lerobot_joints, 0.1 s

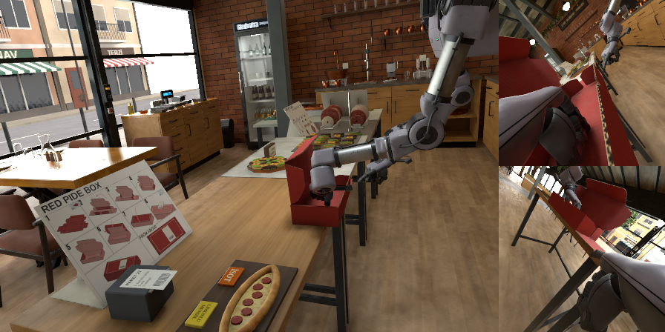R joints -23 25 81 98 -35 -96, 276 -309 747, 24 18 -96, 76 58 30, 34, tips 21 44 80, 30 143 97, 5 43 74, -11 40 66, -27 37 60. L joints 10 -4 69 52 -73 -91, 437 67 814, 7 -30 -95, -19 93 -31, 0, tips 22 -44 80, 21 -50 125, 5 -44 75, -11 -40 66, -27 -37 59. Torso joints 616. Base. Camera 254 1302 1339, 34 -90 -27, -94 -32 -11
{"right_j1.pos": -23.2, "right_j2.pos": 24.7, "right_j3.pos": 80.5, "right_j4.pos": 98.3, "right_j5.pos": -34.9, "right_j6.pos": -95.8, "right_grip.pos": 35, "right_thumb_x.pos": 21.2, "right_thumb_y.pos": 44.4, "right_thumb_z.pos": 80.5, "right_index_x.pos": 30.3, "right_index_y.pos": 143.0, "right_index_z.pos": 96.8, "right_middle_x.pos": 5.0, "right_middle_y.pos": 43.4, "right_middle_z.pos": 74.2, "right_ring_x.pos": -11.3, "right_ring_y.pos": 39.8, "right_ring_z.pos": 66.2, "right_little_x.pos": -27.0, "right_little_y.pos": 37.4, "right_little_z.pos": 60.1, "left_j1.pos": 9.8, "left_j2.pos": -4.0, "left_j3.pos": 69.4, "left_j4.pos": 52.4, "left_j5.pos": -73.1, "left_j6.pos": -91.5, "left_grip.pos": 0, "left_thumb_x.pos": 21.5, "left_thumb_y.pos": -43.6, "left_thumb_z.pos": 80.4, "left_index_x.pos": 20.7, "left_index_y.pos": -50.1, "left_index_z.pos": 125.4, "left_middle_x.pos": 5.0, "left_middle_y.pos": -43.6, "left_middle_z.pos": 74.6, "left_ring_x.pos": -11.3, "left_ring_y.pos": -40.4, "left_ring_z.pos": 66.1, "left_little_x.pos": -27.0, "left_little_y.pos": -37.5, "left_little_z.pos": 59.3, "t1.pos": 615.8, "forward.pos": 0.0, "left.pos": 0.0, "turn_left.pos": 0.0}

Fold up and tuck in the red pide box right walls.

{"right_j1.pos": -18.1, "right_j2.pos": 22.9, "right_j3.pos": 74.6, "right_j4.pos": 99.8, "right_j5.pos": -37.2, "right_j6.pos": -99.4, "right_grip.pos": 35, "right_thumb_x.pos": 21.2, "right_thumb_y.pos": 43.8, "right_thumb_z.pos": 80.2, "right_index_x.pos": 30.6, "right_index_y.pos": 142.9, "right_index_z.pos": 96.8, "right_middle_x.pos": 5.0, "right_middle_y.pos": 43.8, "right_middle_z.pos": 74.3, "right_ring_x.pos": -11.1, "right_ring_y.pos": 39.9, "right_ring_z.pos": 66.5, "right_little_x.pos": -26.9, "right_little_y.pos": 37.3, "right_little_z.pos": 59.4, "left_j1.pos": 9.6, "left_j2.pos": -4.5, "left_j3.pos": 67.2, "left_j4.pos": 51.6, "left_j5.pos": -71.5, "left_j6.pos": -93.0, "left_grip.pos": 0, "left_thumb_x.pos": 21.5, "left_thumb_y.pos": -43.7, "left_thumb_z.pos": 80.0, "left_index_x.pos": 21.7, "left_index_y.pos": -58.4, "left_index_z.pos": 127.5, "left_middle_x.pos": 5.0, "left_middle_y.pos": -43.6, "left_middle_z.pos": 74.5, "left_ring_x.pos": -11.3, "left_ring_y.pos": -40.4, "left_ring_z.pos": 65.9, "left_little_x.pos": -27.0, "left_little_y.pos": -37.5, "left_little_z.pos": 59.2, "t1.pos": 614.7, "forward.pos": -0.1, "left.pos": -0.1, "turn_left.pos": 0.0}
